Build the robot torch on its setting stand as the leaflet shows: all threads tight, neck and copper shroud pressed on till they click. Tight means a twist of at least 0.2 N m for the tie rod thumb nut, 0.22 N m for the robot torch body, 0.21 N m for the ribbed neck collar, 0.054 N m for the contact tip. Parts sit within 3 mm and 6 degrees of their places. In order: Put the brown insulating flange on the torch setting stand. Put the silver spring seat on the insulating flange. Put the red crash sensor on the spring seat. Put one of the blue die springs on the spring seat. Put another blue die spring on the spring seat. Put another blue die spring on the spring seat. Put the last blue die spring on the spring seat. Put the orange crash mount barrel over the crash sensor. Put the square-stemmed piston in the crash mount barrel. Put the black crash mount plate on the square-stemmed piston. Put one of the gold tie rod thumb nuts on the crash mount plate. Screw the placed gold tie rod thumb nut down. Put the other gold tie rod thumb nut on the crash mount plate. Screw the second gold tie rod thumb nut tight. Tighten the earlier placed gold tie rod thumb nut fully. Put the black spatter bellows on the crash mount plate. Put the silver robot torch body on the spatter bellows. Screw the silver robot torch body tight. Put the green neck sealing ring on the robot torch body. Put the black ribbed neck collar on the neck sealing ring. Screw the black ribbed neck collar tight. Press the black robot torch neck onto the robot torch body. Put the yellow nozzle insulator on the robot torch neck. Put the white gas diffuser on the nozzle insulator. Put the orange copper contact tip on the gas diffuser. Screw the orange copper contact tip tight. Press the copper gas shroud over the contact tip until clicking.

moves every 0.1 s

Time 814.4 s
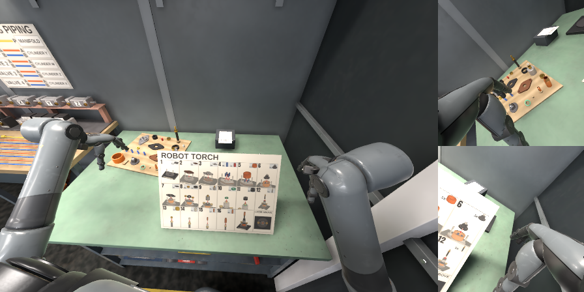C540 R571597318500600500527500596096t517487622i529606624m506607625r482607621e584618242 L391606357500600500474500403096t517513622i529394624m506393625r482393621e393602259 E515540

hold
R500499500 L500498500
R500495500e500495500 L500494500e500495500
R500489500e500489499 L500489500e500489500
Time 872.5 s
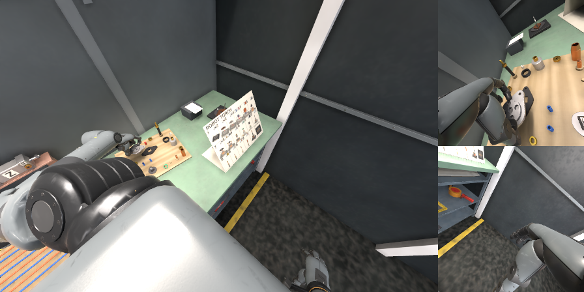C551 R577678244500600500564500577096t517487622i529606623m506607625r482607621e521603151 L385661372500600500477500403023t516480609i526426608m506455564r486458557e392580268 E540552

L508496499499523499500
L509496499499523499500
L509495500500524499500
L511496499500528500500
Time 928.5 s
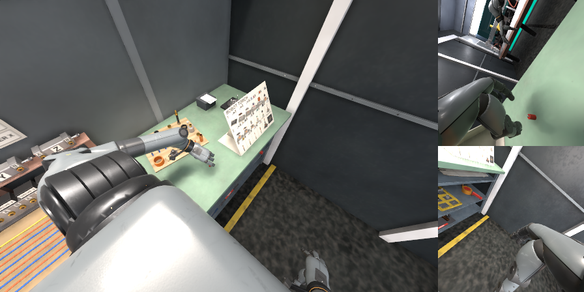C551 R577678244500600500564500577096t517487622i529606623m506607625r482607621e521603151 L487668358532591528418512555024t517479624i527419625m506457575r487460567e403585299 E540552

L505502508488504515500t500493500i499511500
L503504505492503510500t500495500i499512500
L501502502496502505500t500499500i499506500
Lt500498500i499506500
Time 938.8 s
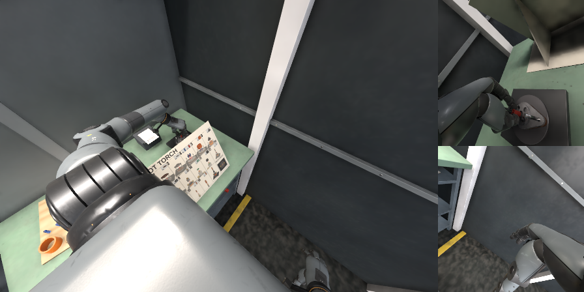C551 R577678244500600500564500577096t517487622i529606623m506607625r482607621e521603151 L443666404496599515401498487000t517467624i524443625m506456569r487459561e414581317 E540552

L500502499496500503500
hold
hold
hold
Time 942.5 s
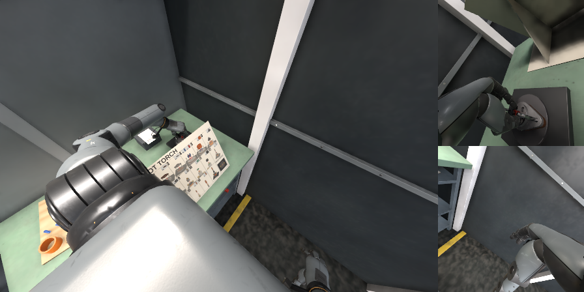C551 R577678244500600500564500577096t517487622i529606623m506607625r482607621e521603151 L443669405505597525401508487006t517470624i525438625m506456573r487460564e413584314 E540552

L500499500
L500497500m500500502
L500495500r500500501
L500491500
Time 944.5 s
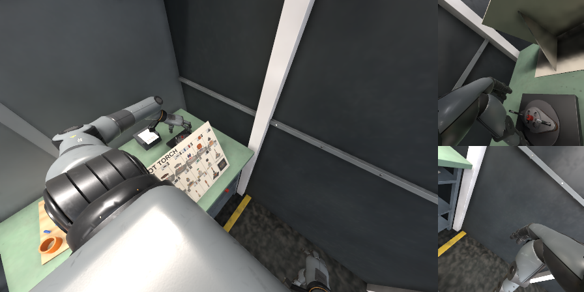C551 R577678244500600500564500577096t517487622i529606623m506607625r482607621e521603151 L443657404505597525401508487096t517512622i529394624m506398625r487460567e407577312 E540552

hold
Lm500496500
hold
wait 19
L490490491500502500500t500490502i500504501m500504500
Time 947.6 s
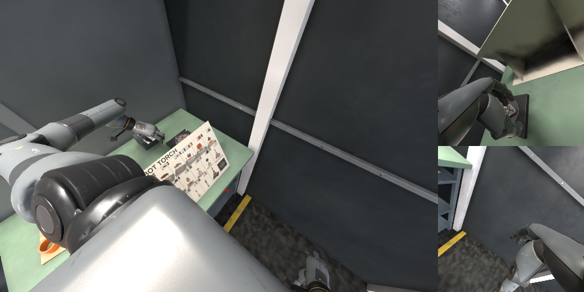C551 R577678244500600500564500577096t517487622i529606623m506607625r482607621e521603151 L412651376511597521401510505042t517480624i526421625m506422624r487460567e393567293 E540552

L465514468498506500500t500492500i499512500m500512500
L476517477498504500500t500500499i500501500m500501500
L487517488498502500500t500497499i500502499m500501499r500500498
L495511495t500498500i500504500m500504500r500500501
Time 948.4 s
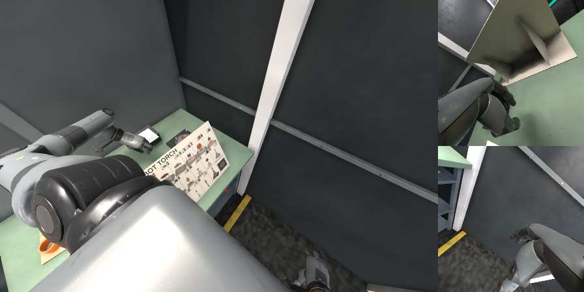C551 R577678244500600500564500577096t517487622i529606623m506607625r482607621e521603151 L401658366512598518401510511024t517473623i525433624m506432624r487459565e393572290 E540552

Lt500501500i500499500m500499500r500500501 B495500500
Lt500497500i500502500m500501500r500500499 B485500500
Lt500499500i500501500m500501500r500500501 B474500501
Lt500498500r500501500 B465500502
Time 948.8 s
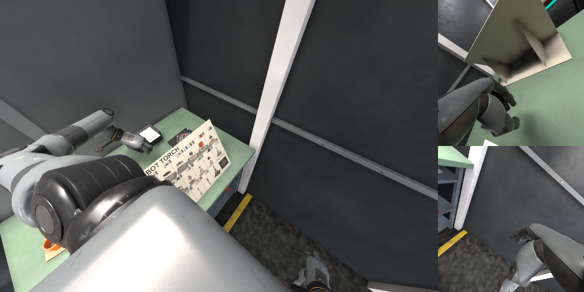C551 R576678243500600500564500577096t517487622i529606623m506607625r482607621e520603150 L400659365512598517401510511021t517472623i525434625m506433624r487460566e392572289 E540552

L497499496t500498500i500501500m500502500r500500498 B456500502
Lt500499500m500501500r500499500 B449500502
Lt500501500i500499500r500500501 B442500501
Li500499500 B438500502
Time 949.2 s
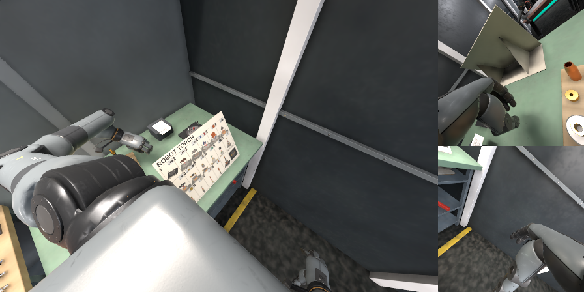C551 R577678244500600500564500577096t517487622i529606623m506607625r482607621e521603151 L400659366512598518401510511019t517471623i525435625m506435624r487460566e393572290 E540552

B435500502
B433500502
B433500502
B436500502
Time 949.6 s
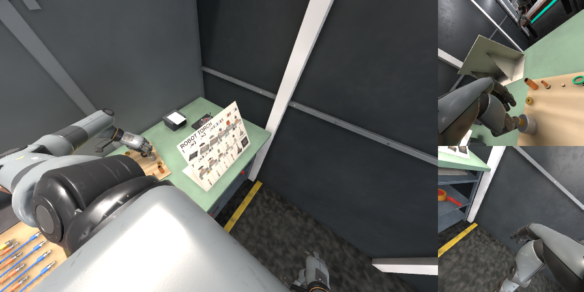C551 R577678244500600500564500577096t517487622i529606623m506607625r482607621e521603151 L401658366512598518401510511021t517472623i525434625m506435624r487460567e393572290 E540552

B440500502
B446500501
B452500501
B460500501
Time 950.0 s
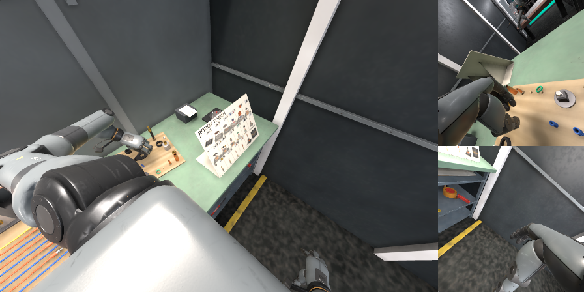C551 R577678244500600500564499577096t517487622i529606623m506607625r482607621e522603152 L401658366512598518401510511021t517472623i525434625m506435624r487460567e394572291 E540552

B470500501
B480500500
B490500500
hold
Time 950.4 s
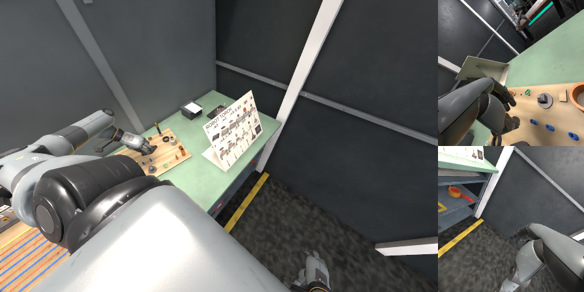C551 R577678244501600501564499577096t517487622i529606623m506607625r482607621e522603152 L401658366512598518401510511021t517472623i525434625m506435624r487460567e394572291 E540552

hold
hold
hold
hold
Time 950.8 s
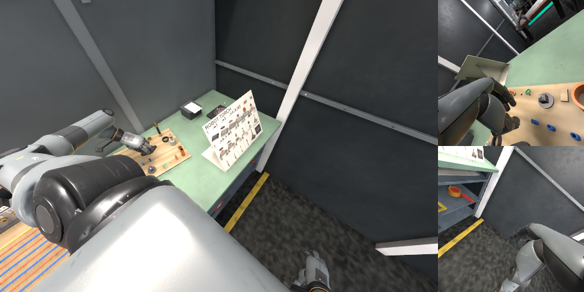C551 R577678244500600500564500577096t517487622i529606623m506607625r482607621e521603151 L401658366512598518401510511021t517472623i525434625m506435624r487460567e393572290 E540552

L499508501
L499516503
L499518503
L499514502
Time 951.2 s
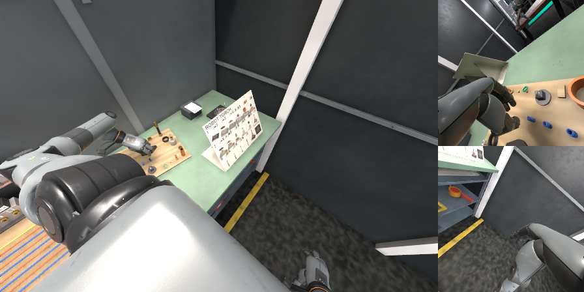C551 R577678244500600500564500577096t517487622i529606623m506607625r482607621e521603151 L400664367512598518401510511021t517472623i525434625m506435624r487460567e396576293 E540552

L500508500
hold
hold
hold
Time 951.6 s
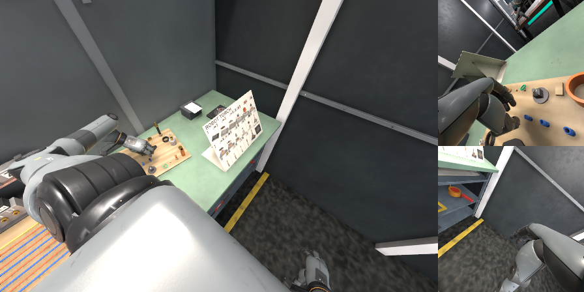C551 R577678244500600500564500577096t517487622i529606623m506607625r482607621e521603151 L400666367512598518401510511021t517472623i525434625m506435624r487460567e397578294 E540552

hold
L498509499
L496518497
L497520496
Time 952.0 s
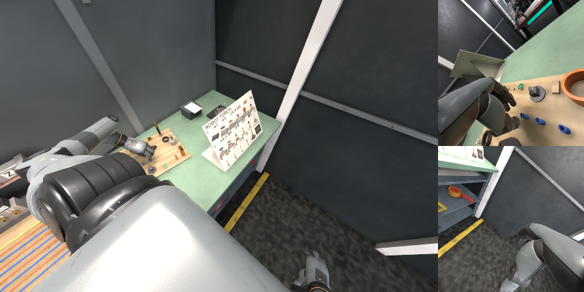C551 R577678244500600500564500577096t517487622i529606623m506607625r482607621e521603151 L399670366512598518401510511021t517472623i525434625m506435624r487460567e398580295 E540552

L498517498
L499512499
L500508500
hold
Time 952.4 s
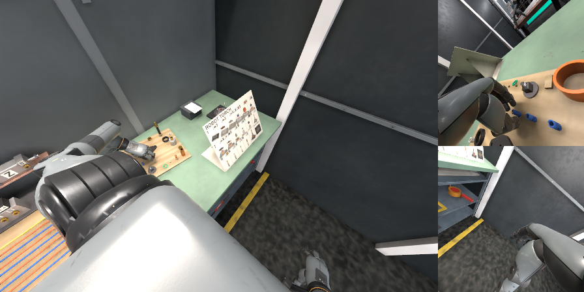C551 R577678244500600500564500577096t517487622i529606623m506607625r482607621e521603151 L399676366512598518401510511021t517472623i525434625m506435624r487460567e401584297 E540552

L500501499
hold
L500500500
Lt500499500i500502500m500502500
Lt500496500i500505500m500504500
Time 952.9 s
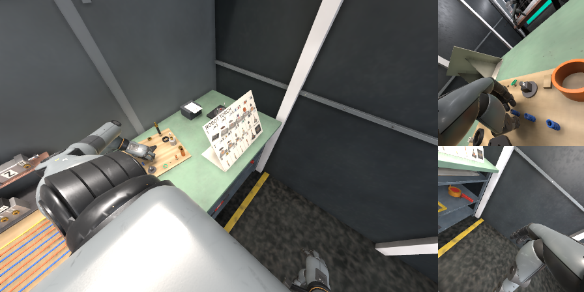C551 R577678244500600500564500577096t517487622i529606623m506607625r482607621e521603151 L399676366512598518401510511020t517472623i525435625m506435624r487460567e402584297 E540552

Lm500504500
Li500505500m500504500
Lt500497500i500505500m500504500
Lt500497500i500505500m500504500
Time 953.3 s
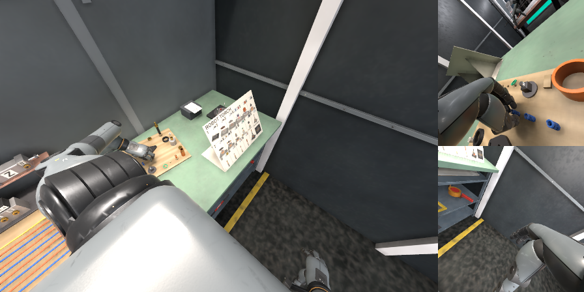C551 R577678244500600500564500577096t517487622i529606623m506607625r482607621e521603151 L399676366512598518401510511011t517468623i525441625m506440624r487460567e402584297 E540552

Lt500497500i500505500m500505500
Lt500497500i499505500m500505500
Lt500497500i500505500m500505500
Lt500499500i500501500m500500499
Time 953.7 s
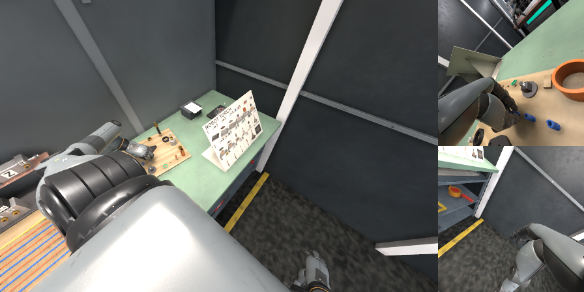C551 R577678244500600500564500577096t517487622i529606623m506607625r482607621e521603151 L399676366512598518401510511003t517465623i524446625m506445625r487460567e402584297 E540552

Lt500496499i500502499m500501499r500499498
Lr500500497
Lt500495499i500503499m500503499r500500497
Lr500500497
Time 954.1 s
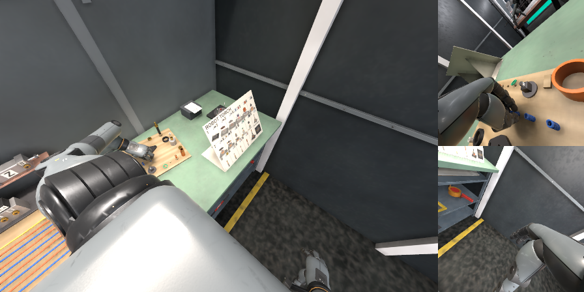C551 R577678244500600500564500577096t517487622i529606623m506607625r482607621e521603151 L399676366512598518401510511002t517464623i524447625m506445624r487460564e402584297 E540552

hold
Lm500503499r500499498
Lr500499498
hold
L500497500
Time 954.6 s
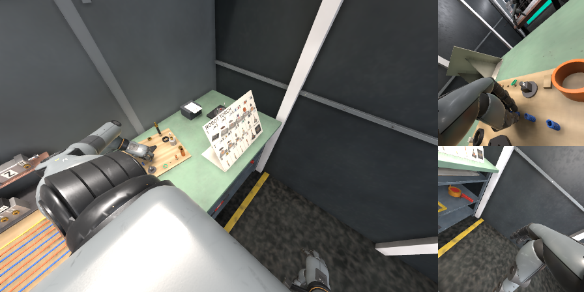C551 R577678244500600500564500577096t517487622i529606623m506607625r482607621e521603151 L399676366512598518401510511001t517464624i524447625m506445625r487459560e402584297 E540552

L500494500
L500490500
L500487500
L500486499e492488495
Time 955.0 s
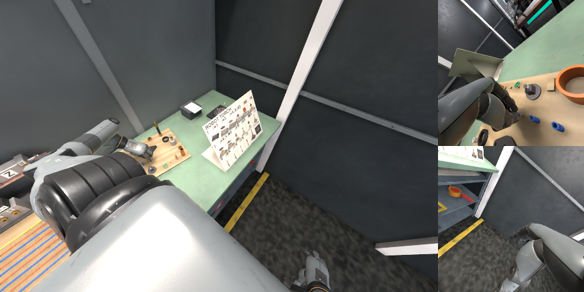C551 R577678244500600500564500577096t517487622i529606623m506607625r482607621e521603151 L399671366512598518401510511001t517464624i524447625m506445625r487459560e399582295 E540552

L502486501
L512484510501501500500
L523482520503502500500
L532481529504502501500
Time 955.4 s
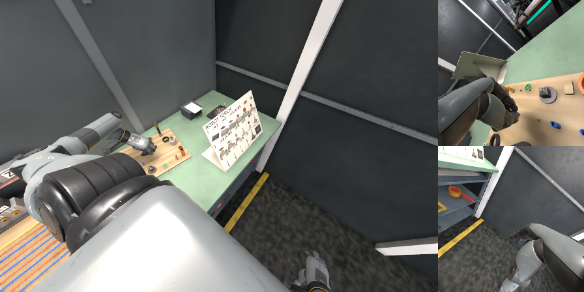C551 R577678244500600500564500577096t517487622i529606623m506607625r482607621e521603151 L406664372512597520401509513001t517464624i524448625m506445625r487459560e397577294 E540552

L538482534504502501500e503492513
L542482536504502501500
L542482536504502501500
L541483536505502501500
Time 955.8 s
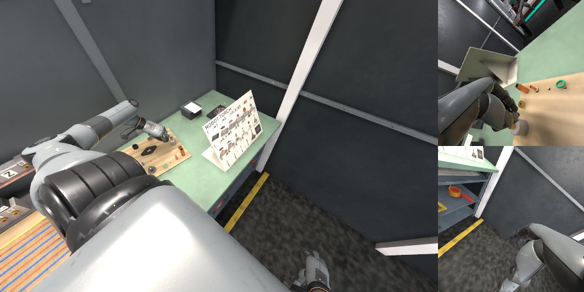C551 R577678244500600500564500577096t517487622i529606623m506607625r482607621e521603151 L424656387511596526402507516001t517464624i524448625m506445625r487459560e399575301 E540552

L541484536505502501500
L539485534505502501500e514498523
L536486531504502501500
L527489524503502501500
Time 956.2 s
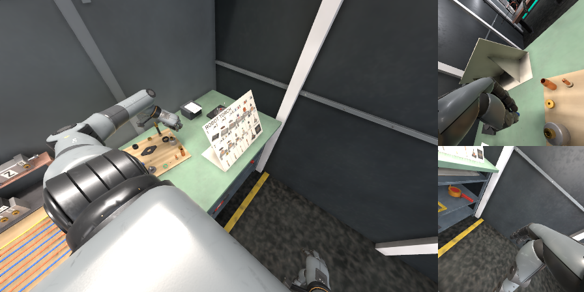C551 R577678244500600500564500577096t517487622i529606623m506607625r482607621e521603151 L440650402510594531402504520001t517464624i524448625m506445625r487459560e406575311 E540552

L518493516503501501500
L509496508
L503498502
hold
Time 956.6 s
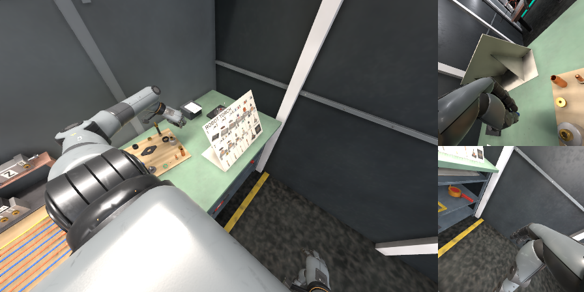C551 R577678244500600500564500577096t517487622i529606623m506607625r482607621e521603151 L443648405509594533402503520001t517464624i524448625m506445625r487459560e409576314 E540552

hold
hold
B505500500
B515500500
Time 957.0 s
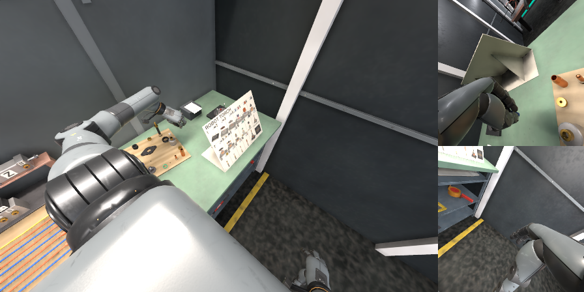C551 R577677244501600501564499577096t517487622i529606623m506607625r482607621e521603151 L444648405510594533402503520001t517464624i524448625m506445625r487459560e409576315 E540552

L501501501 B526500500
B536500500
B544500499
B552500499
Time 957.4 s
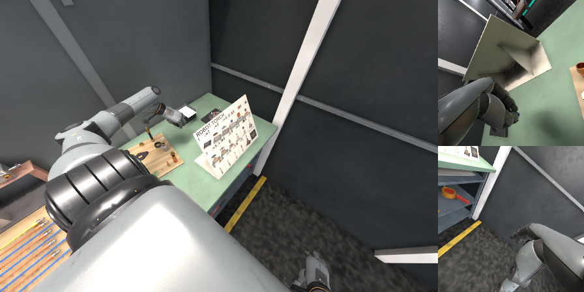C551 R577678244500600500564500577096t517487622i529606623m506607625r482607621e519603149 L443648405510594533402503520001t517464624i524448625m506445625r487459560e407576312 E540552

B558500500
B563500500
B566500500
B567500500
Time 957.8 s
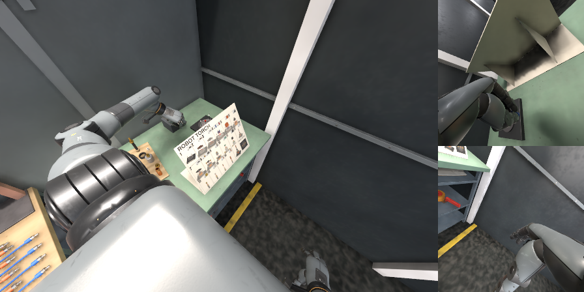C551 R577678244500600500564500577096t517487622i529606623m506607625r482607621e519603148 L443648405509594533402503520001t517464624i524448625m506445625r487459560e406576311 E540552

B566500500
B563500500
Lt501495499i500501500 B559500500
B553500500
